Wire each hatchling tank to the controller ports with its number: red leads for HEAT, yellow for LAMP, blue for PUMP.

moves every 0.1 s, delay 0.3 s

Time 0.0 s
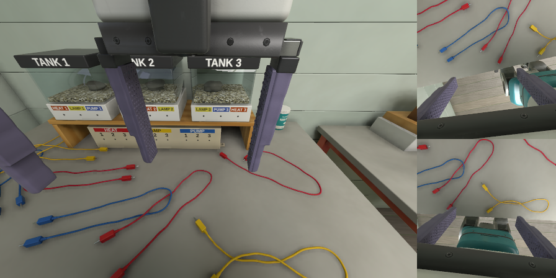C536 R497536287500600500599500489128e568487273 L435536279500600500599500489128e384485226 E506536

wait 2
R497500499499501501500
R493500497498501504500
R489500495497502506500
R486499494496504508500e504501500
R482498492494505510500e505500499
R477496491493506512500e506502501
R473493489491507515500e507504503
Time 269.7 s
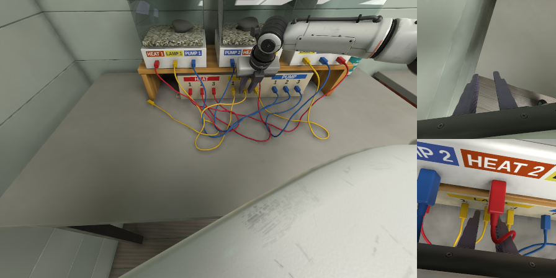C551 R538590389498588547600500505027e601523316 L375552266483593533589500546031e376519175 E473551

R495470476e508491492
R487467471500498500500
R479469469500497499500
R470473471501496500500
R463478474501496500500
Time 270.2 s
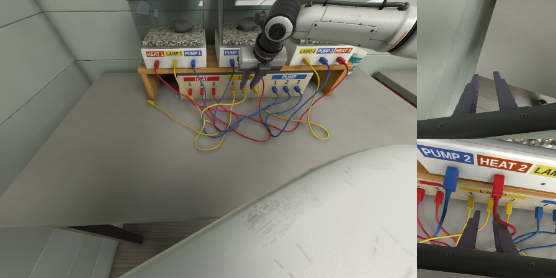C551 R536579380497588547600501506027e604521313 L375552266483593533589500546031e376519175 E473551

R458485478501495500500e474481512
R454490482502494500500e470481513
R451493487503493500500e467485514
R450497490502492501500e466488513
R449499493503490502500e466491511
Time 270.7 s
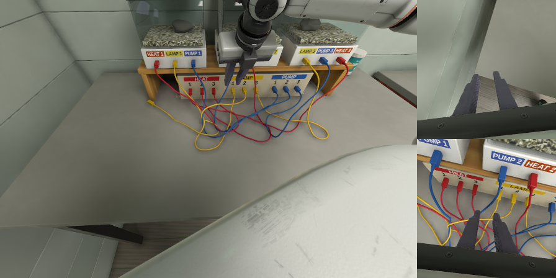C551 R517567366493587549599500514027e597513317 L375552266483593533589500546031e376519175 E473551

R450501495503490501500e466494510
R450502496503489501500e466496509
R449502497504488502500e467498507
R449503497504489502500e467500506
R449504498504490502500e466504506
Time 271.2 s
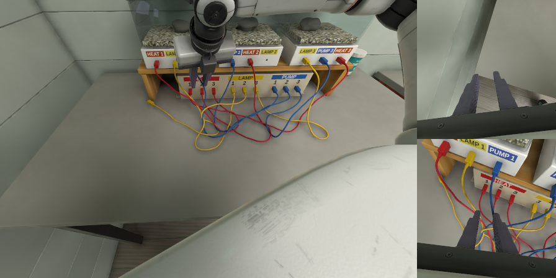C551 R489566361484584552595500531027e577506324 L375552266482593533589500546031e376519175 E473551

R450508499503490502500e466506505
R451512501503491502500e466507503
R454519505503492502500e467512503
R458525508502493502500e469517503
R465531514502494502500e473522503
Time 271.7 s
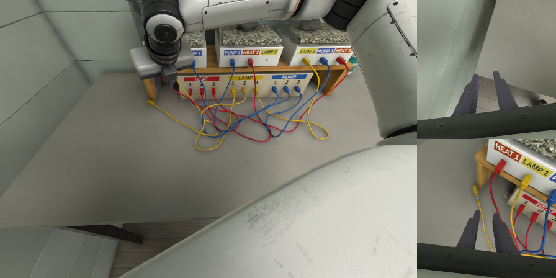C551 R460569360471580552587500549027e557507327 L375552266482593533589500546031e376519175 E473551

R472534521502495502500e477523502
R481533527501496502500
R490528529501497501500
R498521525501498501500
R502513518501499501500
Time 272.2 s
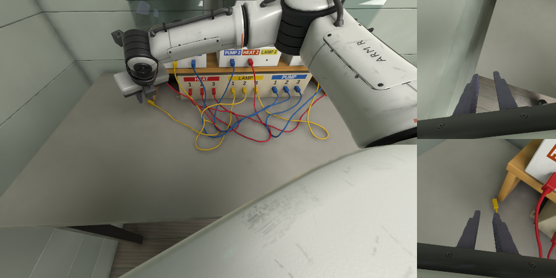C551 R440584367463578551581500559027e540516328 L375552266483593533589500546031e376519175 E473551

R502506510
R501502504
hold
hold
hold
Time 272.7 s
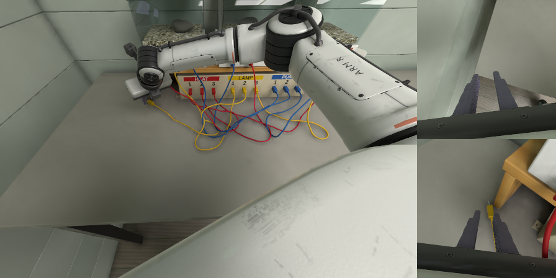C551 R439593377461577551579500561027e537524329 L375552266483593533589500546031e376519175 E473551

hold
R500503505
R499507510
R498512512500499500500
R497515512
R496515510
R496513506
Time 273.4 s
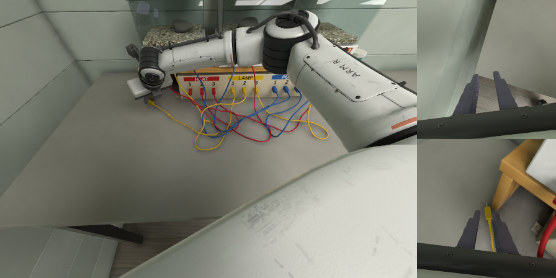C551 R438595380461577551579500561027e537526329 L375552266483593533589500546031e376519175 E473551

R498508502
hold
hold
R500500501500500500473
hold
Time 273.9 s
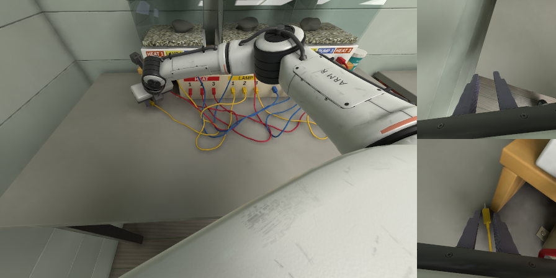C551 R437601383460577551579500561027e534531329 L375552266483593533589500546031e376519175 E473551

hold
hold
hold
hold
hold
hold
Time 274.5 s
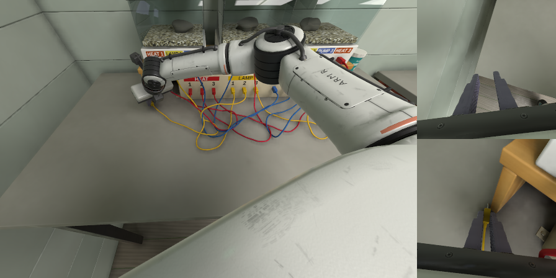C551 R437601383460576551579500561013e534531329 L375552266483593533589500546031e376519175 E473551

R501495494
R502489488e504488501
R503481480500501500500e508480500
R505474474
R509468471500501499500
R512463471500502500500
R516462473499503500500
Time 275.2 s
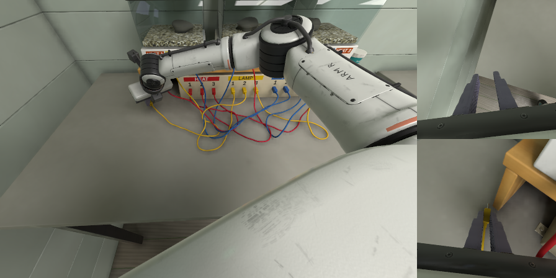C551 R438596378460576551579500561013e536526329 L375552266483593533589500546031e376519175 E473551

R521463475499504499500e519475497
R528466480500504499500e523475496
R536471485500505500500e529479496
R542477491499506500500
R546482495499506499500
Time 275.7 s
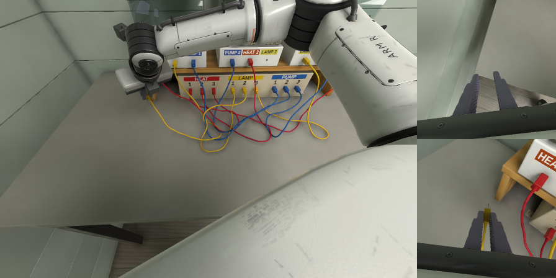C551 R446577363463576553582500557013e545513328 L375552266483593533589500546031e376519175 E473551

R548486498499507499500
R549488500500508500500e538495493
R549490501500509500500e538495491
R549491502500509499500
R549491502499510499500
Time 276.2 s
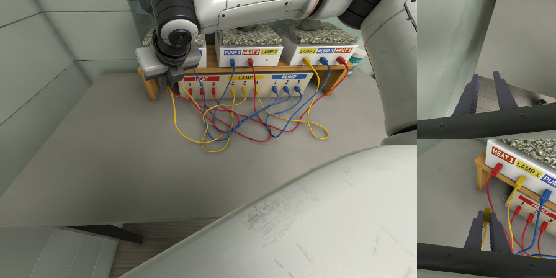C551 R469564358469576557588500548013e564506326 L375552266483593533589500545031e376519175 E473551

R549491503499510499500
R549492504500510499500
R549493506500509500500e536507484
R549495508500509500500
R549496509500508499500
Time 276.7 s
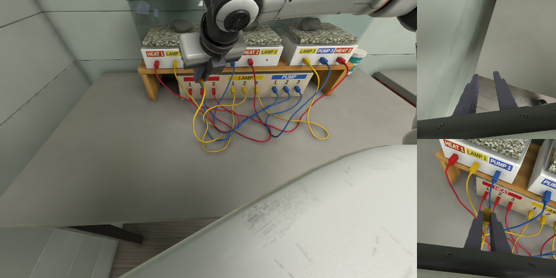C551 R496559359479576561595500532013e585506320 L375552266483593534589500545031e376519175 E473551

R548497511500507499500
R548498513500507500500
R548499514500506500500
R547500516500505499500
R545501519500505499500
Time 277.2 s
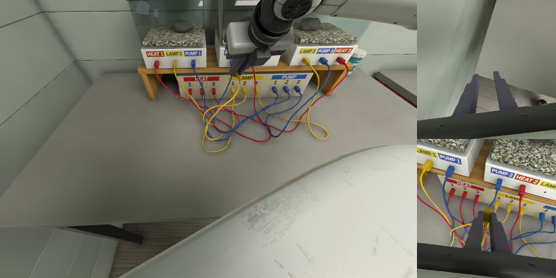C551 R520556363488576564598500519013e605514311 L375552266483593534589500545031e376519175 E473551

R542503522500505500500
R534507526
R525510528501502499500
R513510524501502499500
R503507518501502500500
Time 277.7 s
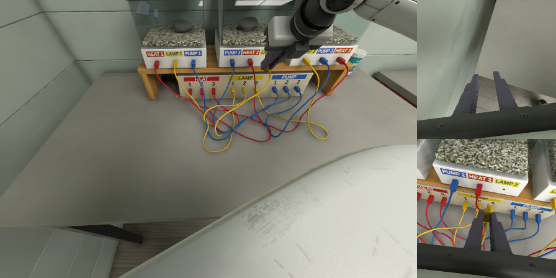C551 R549556373495577564600501508013e618526300 L375552266483593534589500546031e376519175 E473551

R499503509
R499500502500500500500
hold
hold
R499500503
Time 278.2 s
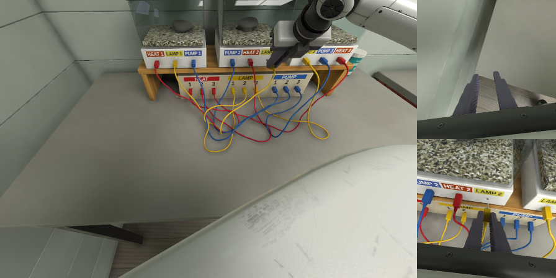C551 R555561384497576565600500505013e618528300 L375552266483593533589500546031e376519175 E473551

R498500506
R499501506
R499500506e499496501
R500500506501500500500e498494501
R500500507e499497501
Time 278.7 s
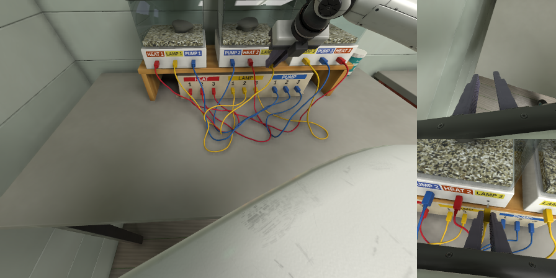C551 R555561386497576565600500505013e617527301 L375552266483593533589500546031e376519175 E473551

R500500508501500500500
R500501510502500500500
hold
hold
hold
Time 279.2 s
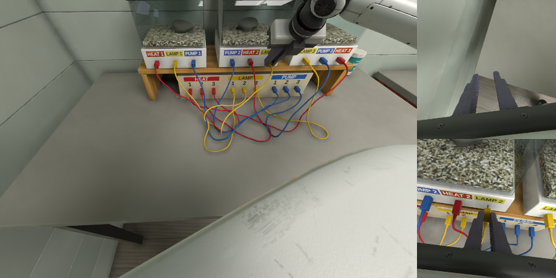C551 R555561389497576565600500505013e616525302 L375552266483593534589500546031e376519176 E473551

R500501510
R500502516502500500500
R500503518503500500500
R499504518504501501500
hold
R500504516504500500500
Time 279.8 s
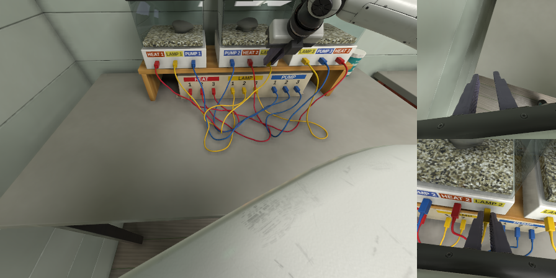C551 R554561392497575566600500505013e615525304 L375552266483593534589500546031e376519176 E473551

R500503510502500500500
R500501504500500501500
R500500500499500501500
R500500497
R500500496
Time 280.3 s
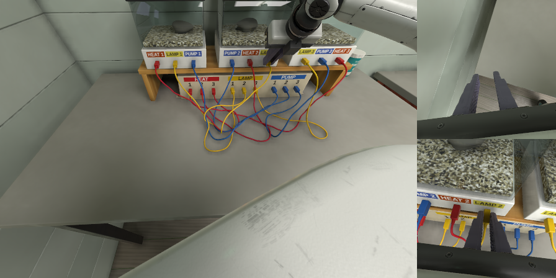C551 R554561392497575566600500505013e615525304 L375552266483592534589500546031e376519176 E473551

R499500496499500500500
hold
hold
R500500496499499500514
hold
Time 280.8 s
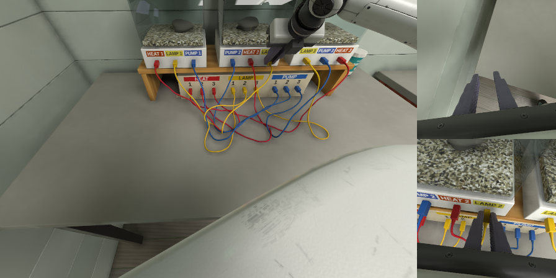C551 R555561391497575566600500504013e616525302 L375552266483593533589500546031e376519175 E473551

R500500496499500500500
hold
hold
hold
hold
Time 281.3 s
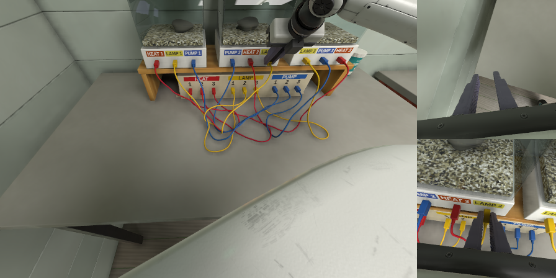C551 R555561391497575566600500505013e616525302 L375552266483593533589500546031e376519175 E473551

R500500500
hold
hold
hold
R500494497500500500503
R500488492
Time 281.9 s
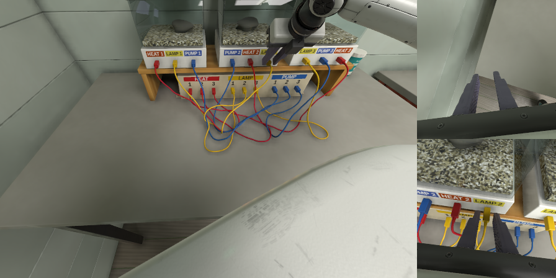C551 R555561390497576565600500505027e616525302 L375552266483593533589500546031e376519175 E473551

R499482484498498500500
R497479477495495499540 L500500500500500500540
R492485468493490499540 L500500500500500500540
R487494461490487499540 L500500500500500500540
R486500457489486498540 L500500500500500500540
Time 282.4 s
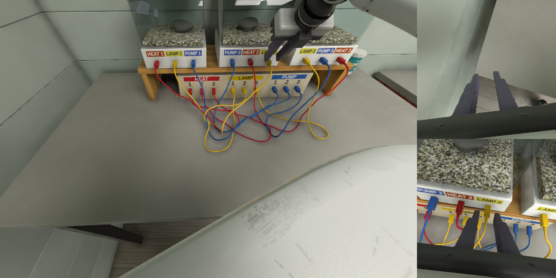C551 R554554385495577563600500507040e616525302 L375552266483593533589500546031e376519175 E473551

R486502457489485497538 L500500500500500500540
R488502460489485496500 L500500500500500500540
R490502465489486496500 L500500500500500500540
R492502474492490497500 L500500500500500500540
R495500483495493498500 L500500500500500500540
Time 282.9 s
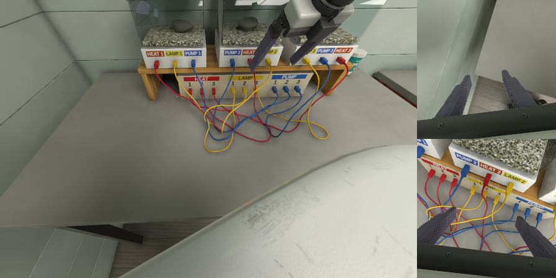C551 R548552363485588546595500532128e618525300 L375552266483593533589500546071e376519175 E473551

R498500491497496499500 L500500500500500500540
L500500500500500500535
hold
hold
hold
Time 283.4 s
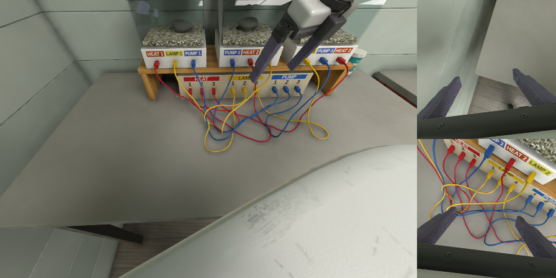C551 R545552352483592534589500546128e617523301 L375552266483593533589500546112e376519175 E473551

hold
hold
hold
hold
hold
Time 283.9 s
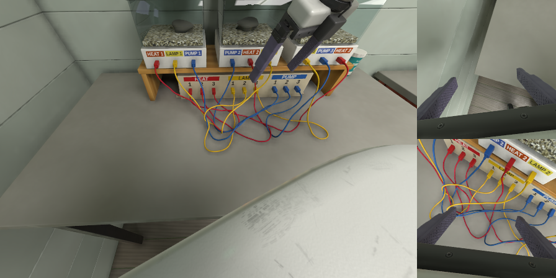C551 R545552353483593534589500546128e617523301 L375552266483593533589500546128e376519175 E473551

hold
hold
hold
hold
hold
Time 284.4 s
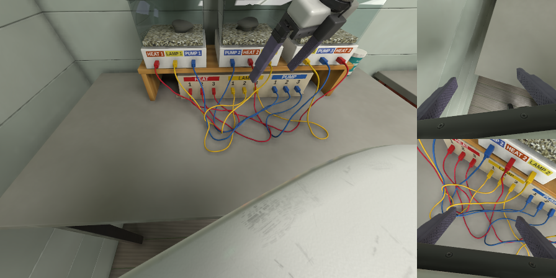C551 R545552353483593534589500546128e617523301 L375552266483593533589500546128e376519175 E473551

done
